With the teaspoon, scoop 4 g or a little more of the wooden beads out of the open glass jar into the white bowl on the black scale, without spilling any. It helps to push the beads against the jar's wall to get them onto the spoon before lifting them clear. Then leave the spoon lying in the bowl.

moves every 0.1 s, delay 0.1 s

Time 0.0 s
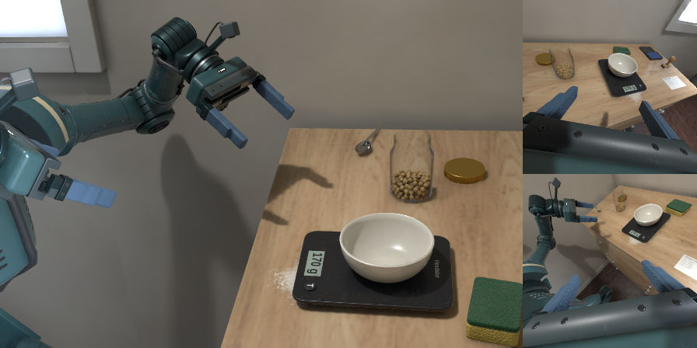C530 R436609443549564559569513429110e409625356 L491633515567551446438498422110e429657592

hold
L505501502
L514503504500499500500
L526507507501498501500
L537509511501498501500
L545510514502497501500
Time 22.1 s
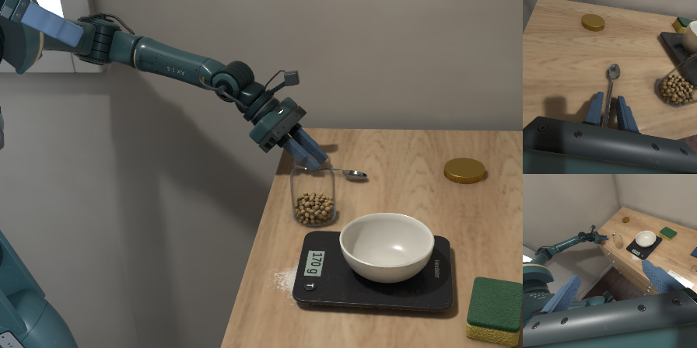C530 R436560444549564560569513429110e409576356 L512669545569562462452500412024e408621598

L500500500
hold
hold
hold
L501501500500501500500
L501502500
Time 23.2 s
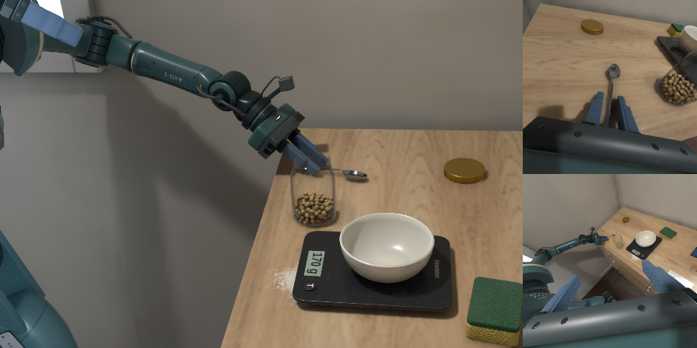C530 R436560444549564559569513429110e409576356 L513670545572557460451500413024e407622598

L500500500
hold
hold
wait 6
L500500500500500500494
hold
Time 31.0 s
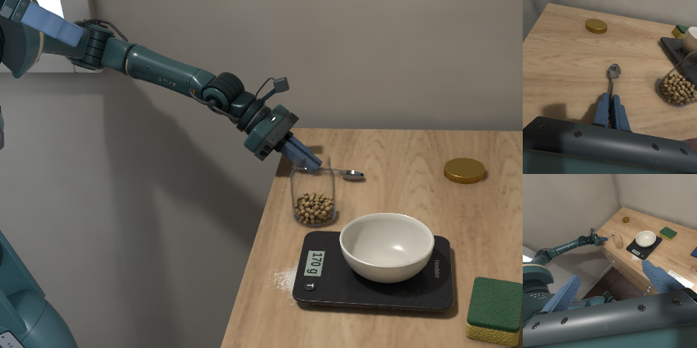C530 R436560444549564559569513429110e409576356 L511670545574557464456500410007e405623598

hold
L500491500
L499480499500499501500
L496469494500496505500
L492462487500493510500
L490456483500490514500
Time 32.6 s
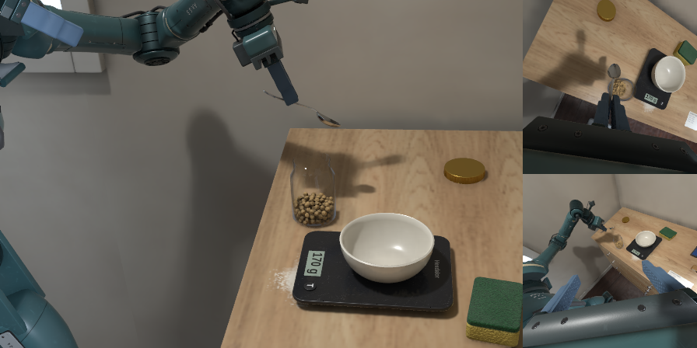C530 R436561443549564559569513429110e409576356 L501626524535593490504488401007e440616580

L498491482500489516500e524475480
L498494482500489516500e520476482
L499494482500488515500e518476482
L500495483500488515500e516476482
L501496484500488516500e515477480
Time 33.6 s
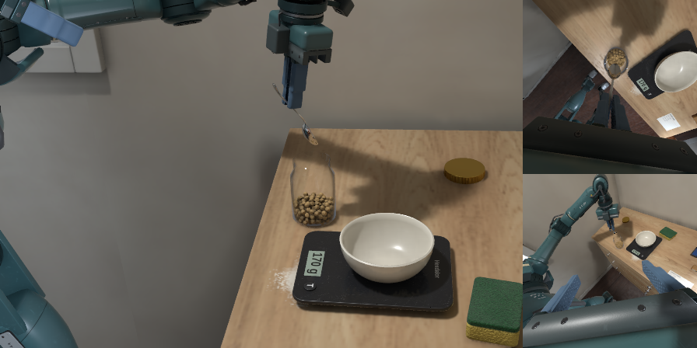C530 R436560443549564559569513429110e409576356 L500620507483598495545503411007e458592559

hold
L500500500500500500500
hold
hold
L501508501499500502500e499500502
L501518501497500505500e500498502
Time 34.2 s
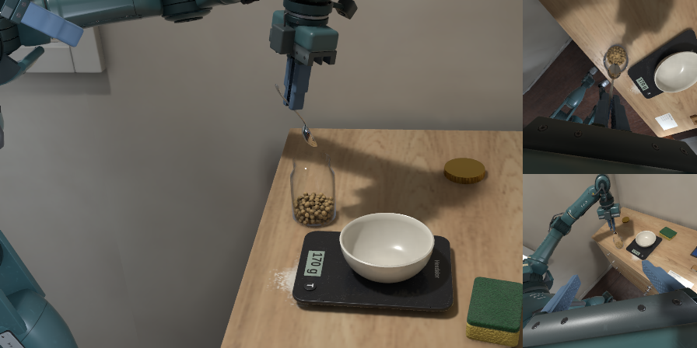C530 R436561443549564559569513429110e409576356 L500620506481598494547504412007e459590557

L502527502495500508500e499499503
L503531502494500510500e500501499
L504530503493500511500e502506494
L505527503493500511500e503510489
L504524503494500509500e505510488
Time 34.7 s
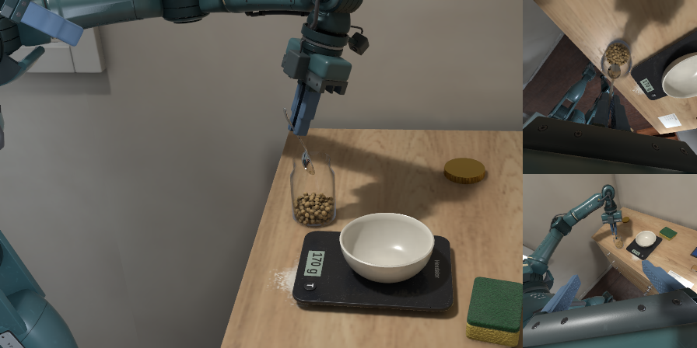C530 R436560444549564559569513429110e409576356 L502633507467593486546503411007e459590557

L504519502496500507500e503509488
L503516502497500505500
L503515501498500504500
L503516502498500504500
L503516502
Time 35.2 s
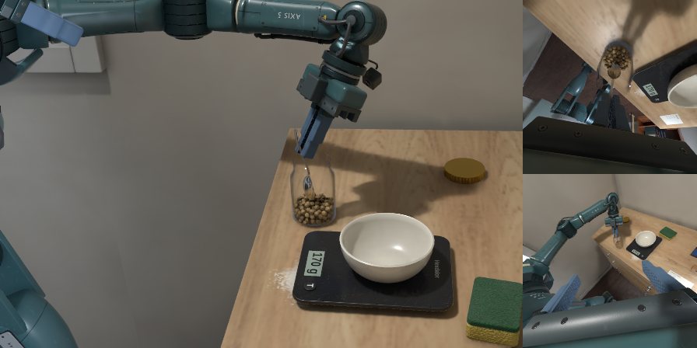C530 R436560444549564559569513429110e409576356 L504643508455587480546503411007e460595551

L502512502501500499500
L502507501503500494500
L501504501505500490500
L500503500506500489500
L500502500507500489500
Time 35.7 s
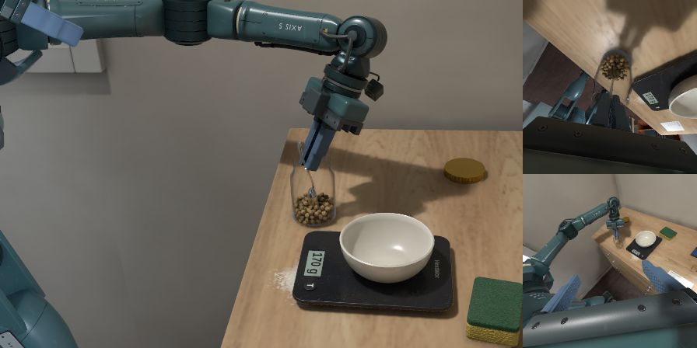C530 R436560444549564559569513429110e409576356 L505649508460590482546503411007e460597552

L501501500507500489500
L501500500506500490500
L500499500505500491500
L500495500504500494500
L500492501502500496500
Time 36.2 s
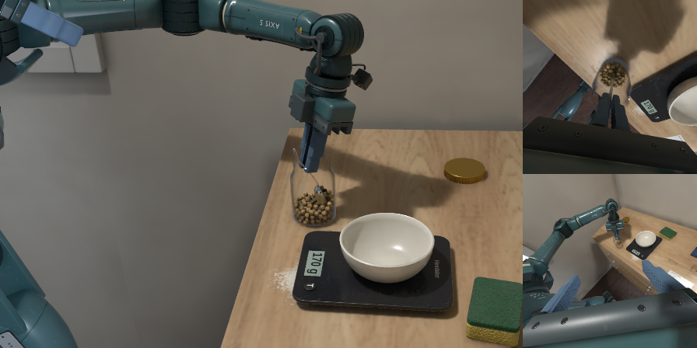C530 R436560444549564559569513429110e409576356 L505649508478597492546504411007e458595559

L499491500502500497500
L498491499502500496500
L495492497504500493500
L493493496506500490500
L492494495507500489500
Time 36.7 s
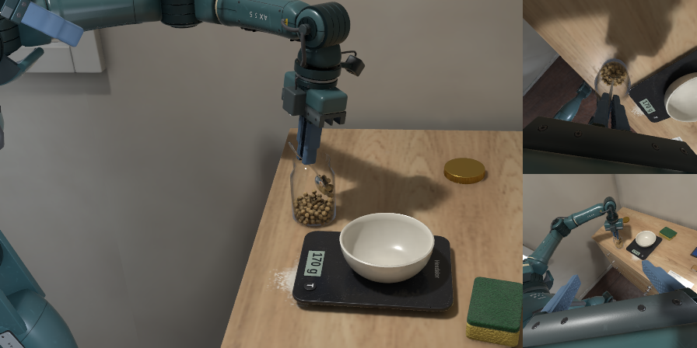C530 R436561444549564559569513429110e409576356 L504645508486599497547504412007e457593561

L493494496507500490500
L494495496506500490500
L494495496506500489500
L493495496507500489500
L493496495508500489500
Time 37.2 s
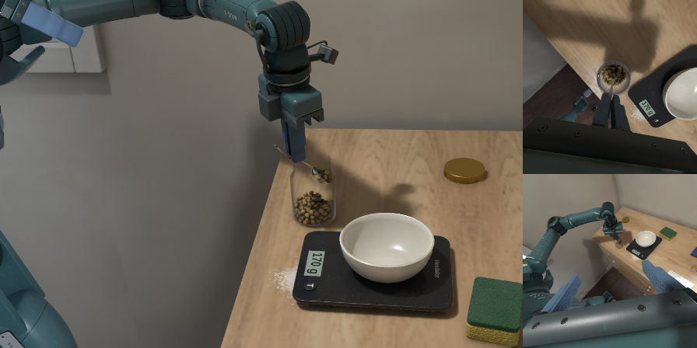C530 R436560444549564559569513429110e409576356 L500642506506599508548505412007e456590564

L492497495508500488500
L492498495508500487500
L491498495508500487500
L491500494508500487500
L492500495508500487500
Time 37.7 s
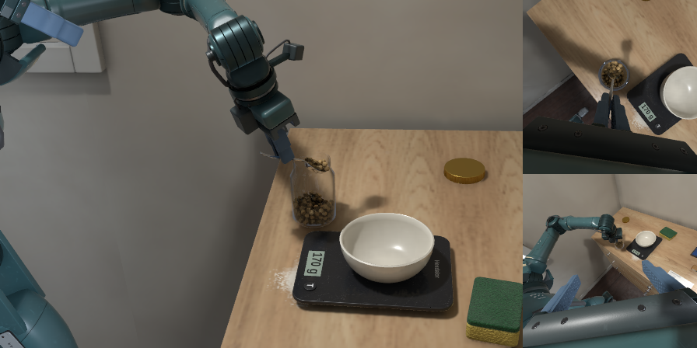C530 R436560444549564559569513429110e409576356 L496640503528593522549506413007e457588562

L493499496507500488500
L494498497507500488500
L495499497507500488500
L495502497509500486500e506490483
L496504497510500484500e507483476
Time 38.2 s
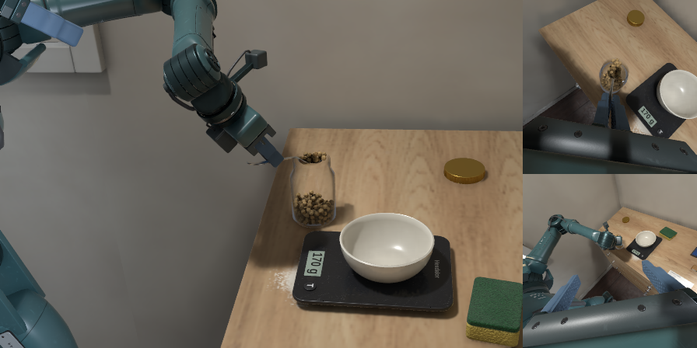C530 R436560444549564559569513429110e409576356 L492640501548581533550505414007e459587557

L497505498510500483500e507479471
L498505499510500483500e506480466
L499504500511500484500e505483463
L500504500510500484500e504493464
L501503500508500487500
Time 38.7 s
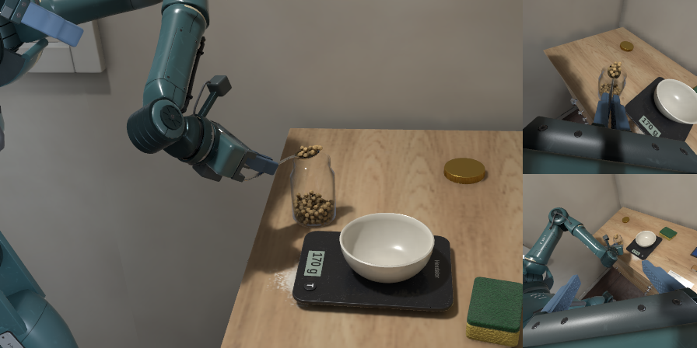C530 R436561444549564559569513429110e409577356 L491643500569556545552505415007e462578542

L501503501506500490500
hold
L500501500501500498500
hold
hold
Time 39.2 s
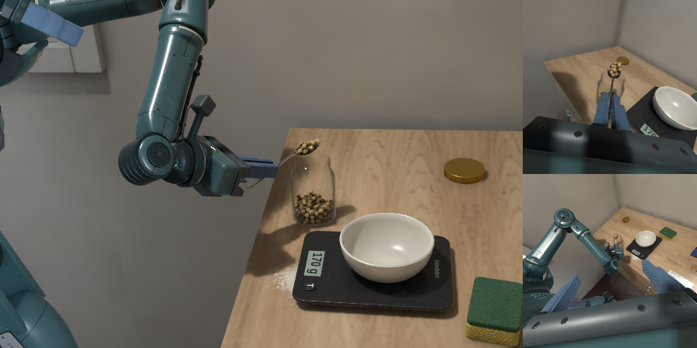C530 R436560444549564559569513429110e409576356 L491644501577541550553504415007e463579534

hold
hold
hold
hold
L501496498500501499500
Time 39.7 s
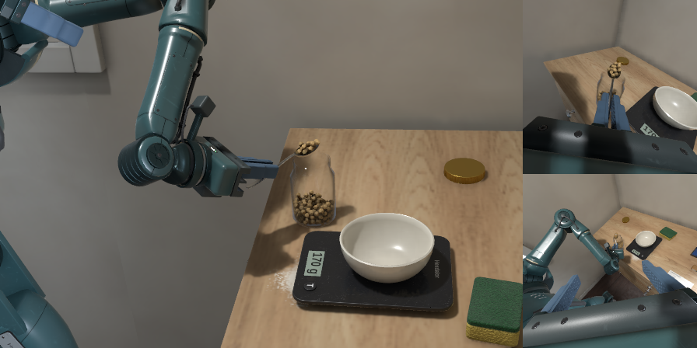C530 R436560444549564559569513429110e409576356 L491644500577541550553504415007e463579534

L502494495501502499500
L506495489501505500500
L510500483500508500500
L513502479500511500500
L514503476500512500500
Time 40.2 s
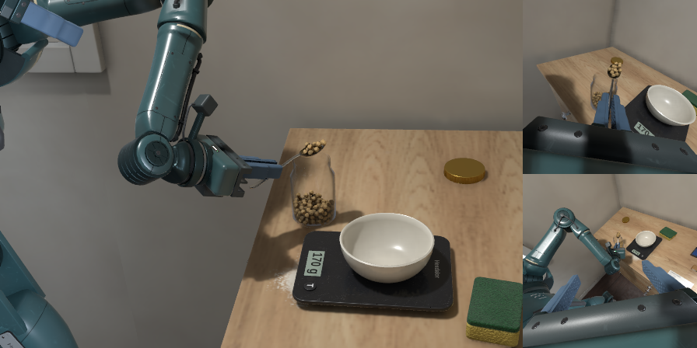C530 R436560443549564559569513429110e409576356 L494642496580540545547505412007e462578532

L515503476500513500500
L517503475500513500500
L517503476499513500500
L517502476499513500500
L517503476500513500500e499495493
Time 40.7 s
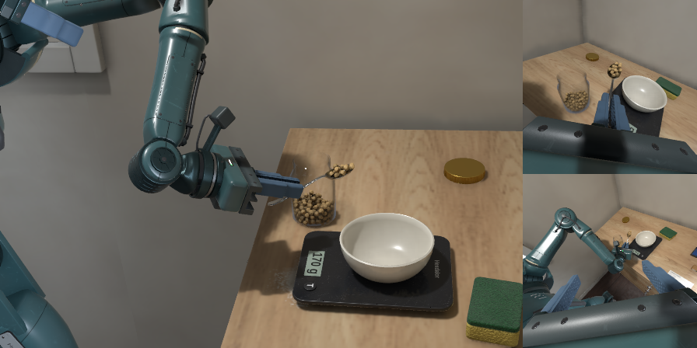C530 R436560444549564559569513429110e409576356 L501644484588540526526505404007e462577529

L518503476500512501500e499495493
L518503476500512503500e500498498
L517504478499512505500e500498502
L512505484499509511500e500497507
L507505490499505516500e499493510
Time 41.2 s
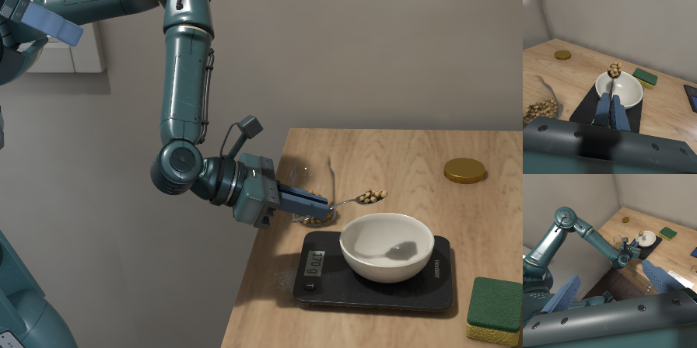C530 R436560444549564559569513429110e409576356 L510645471590544506504505400007e462576527

L503504496500502519500
L501504499500501520500
L501504500500500520500
L502503500500500520500
L503500500500500520500
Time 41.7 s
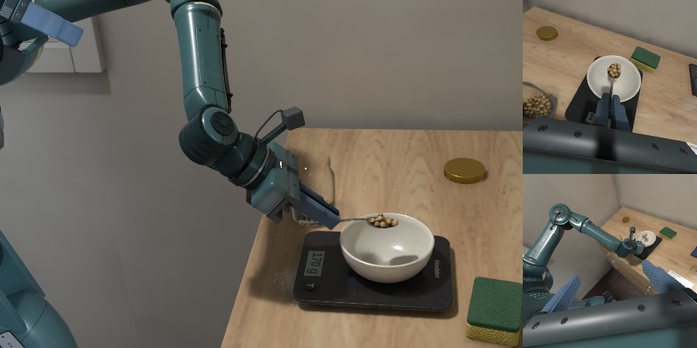C530 R436560444549564559569513429110e409576356 L512648469571570502498505400007e462573532

L504496500500500520500
L504495500500500520500
L505494500501500520500
L506495500501500519500
L507494500500500519500
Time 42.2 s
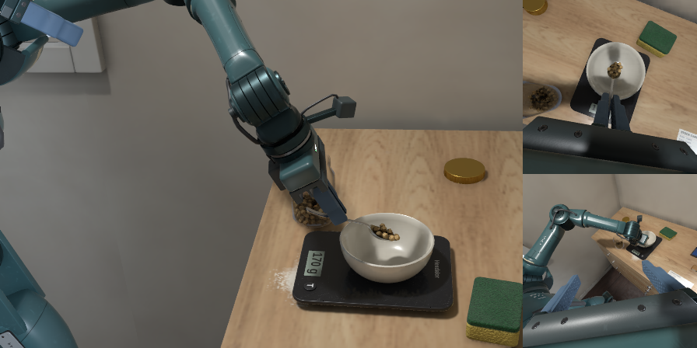C530 R436560444549564559569513429110e409576356 L515646469542591503496505400007e462574532

L508495500500500519500
L509494500501500519500
L508495499501501517500
L507495499500501514500
L507496500500500510500
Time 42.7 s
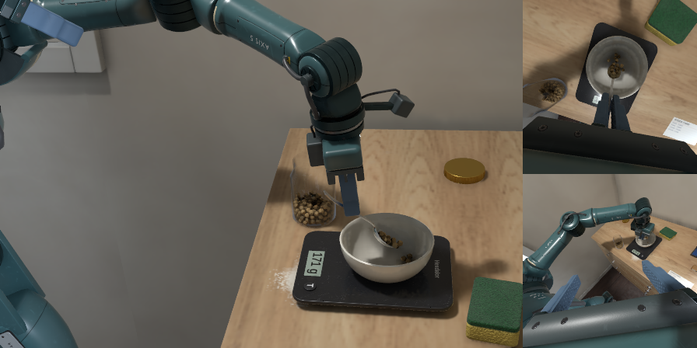C530 R436560444549564559569513429110e409576356 L519643468509600505494505400007e462581519

L505497501500499507500
L502499501500500504500
hold
hold
hold
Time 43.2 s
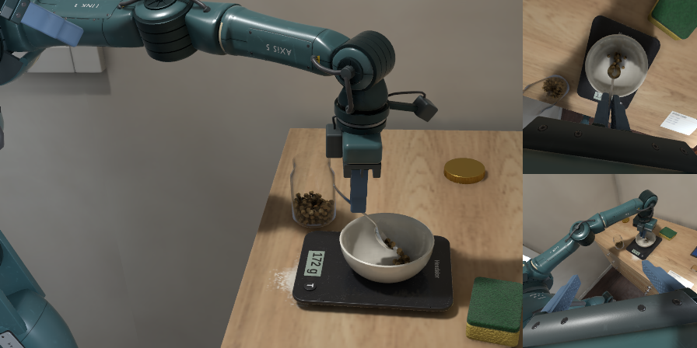C530 R436560443549564559569513429110e409576356 L520643468496600504493504400007e459585506

hold
hold
hold
hold
hold
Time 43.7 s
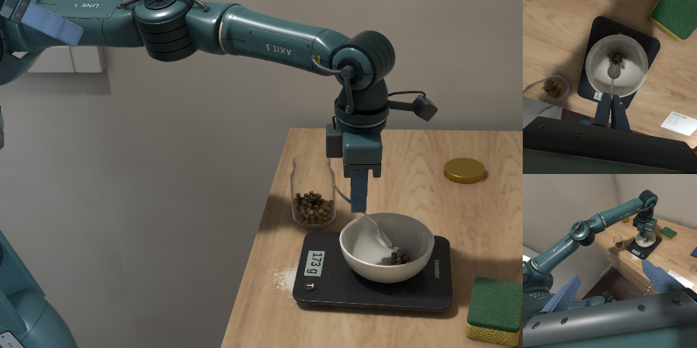C530 R436560444549564559569513429110e409576356 L520643468497600504493504400007e459585506

hold
hold
hold
hold
hold
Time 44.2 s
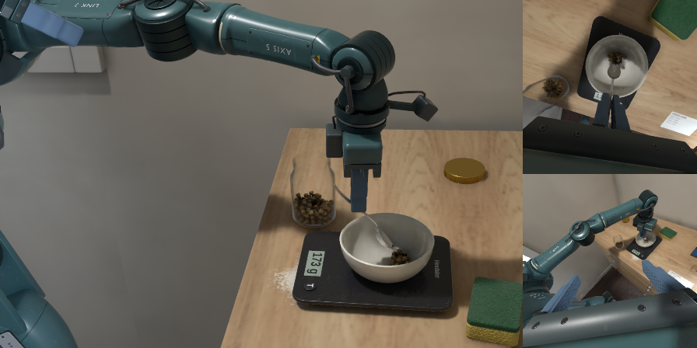C530 R436560444549564559569513429110e409576356 L520642468497600504493504400007e459585506

hold
L500491502500499501500
L499480504500498502500
L497467506500496503500
L495459510500495503500
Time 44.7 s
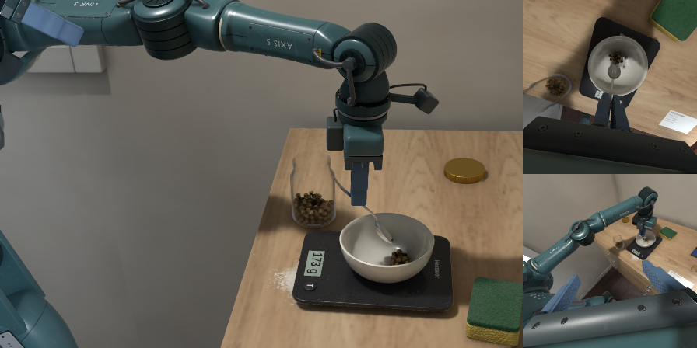C530 R437561444549564559569513429110e409576356 L520639469495600504495504400007e458584505

L492457518500492504500
L487463525499489505500
L482476532499486505500
L478490535499485504500
L476499538499484504500
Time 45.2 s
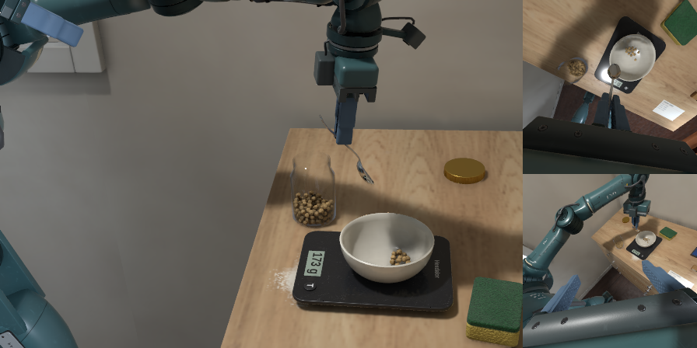C530 R436560443549564560569513429110e409576356 L515620479488599502511504401007e461572522

L475501541499483504500e493492562
L476502540499483504500
L477502537499484504500
L482502530500487503500
L488502522500491502500
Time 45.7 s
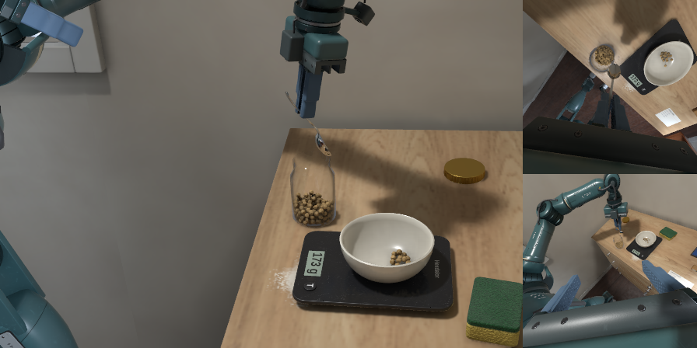C530 R436560444549564560569513429110e409576356 L503620500482598496539503408007e458569552

L494501511500495501500
L498500504
hold
hold
L500508501498500502500
L501517503497500505500
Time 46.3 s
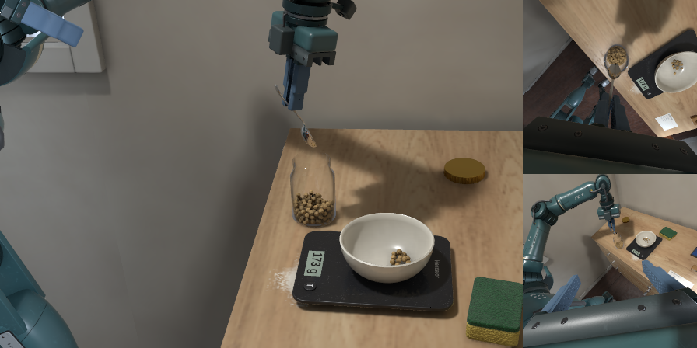C530 R436560444549564559569513429110e409576356 L500620506481598495547504412007e455569560

L501526505495500508500
L502530505494500509500
L503531504493499510500
L504527503493499511500
L504522503494500510500
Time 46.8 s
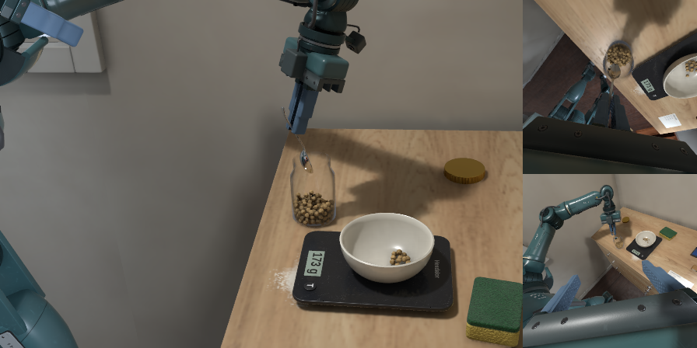C530 R436560444549564559569513429110e409576356 L501633508468594486547503412007e458578559

L504518503496500507500
L503516502497500505500
L503515502497500504500
L503516502497500504500
L504515502
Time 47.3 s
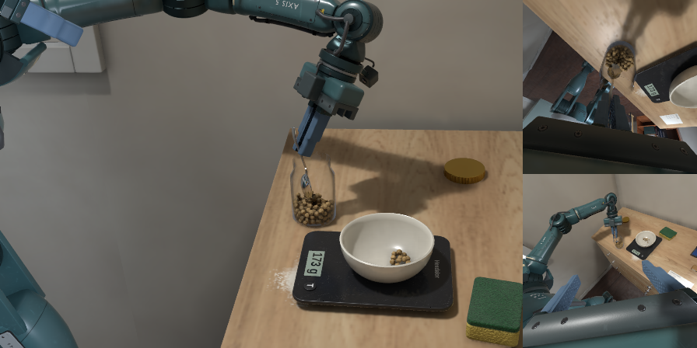C530 R436560444549564559569513429110e409576356 L503643509456587479547502412007e460586553

L502510501502500498500
L501505501505500493500
L501502501506500490500
L501502500506500489500
L501502500506500489500
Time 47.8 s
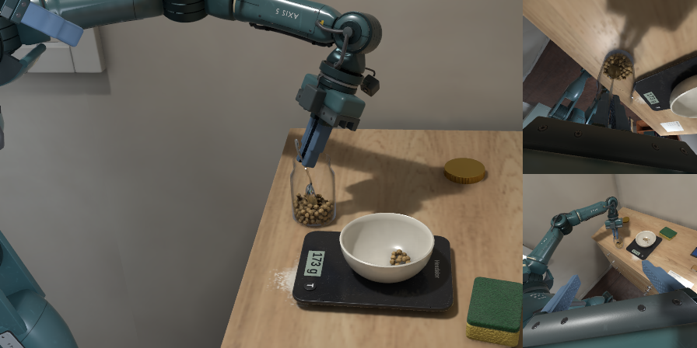C530 R436560444549564559569513429110e409576356 L504648510461590482547503412007e460587554

L500502500506500489500
L500500500506500490500
L500499500505500492500
L501495500504500494500
L500492500503500496500
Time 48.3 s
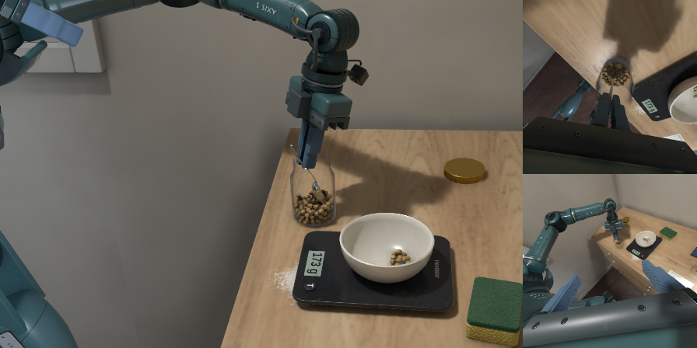C530 R436560444549564559569513429110e409576356 L504648509478597491547503412007e458583560

L498492499503500495500
L495493497504500493500
L494494496505500491500
L493493495506500490500e496485504
L493494496506500490500
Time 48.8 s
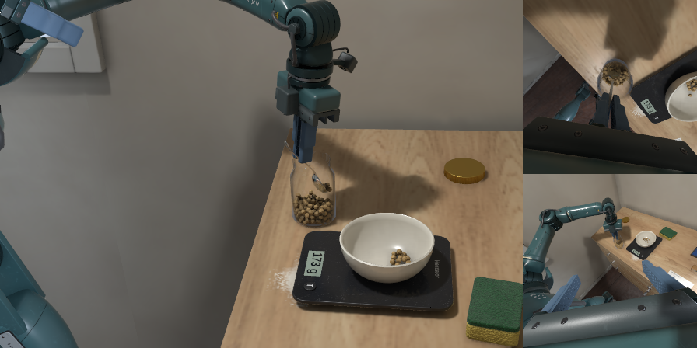C530 R436560444549564559569513429110e409576356 L503645509488599497548503412007e456578562

L493494496506500490500
L494495496506500490500
L494495495507500490500
L493496495507500489500
L493496495507500488500
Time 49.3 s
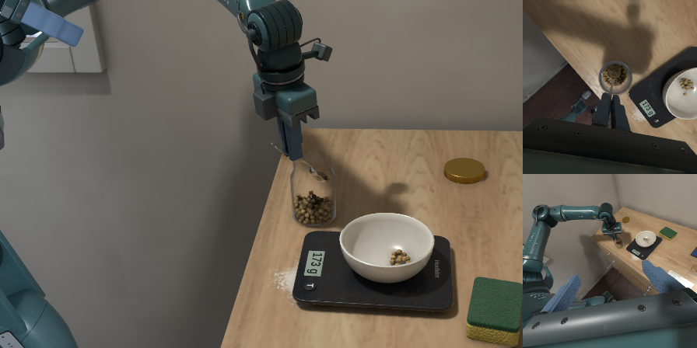C530 R436560444549564559569513429110e409576356 L499642506509599509548504413007e455572563

L493498496507500488500
L493498495508500488500
L492499494508500487500
L492499494508500487500
L493499496508500488500
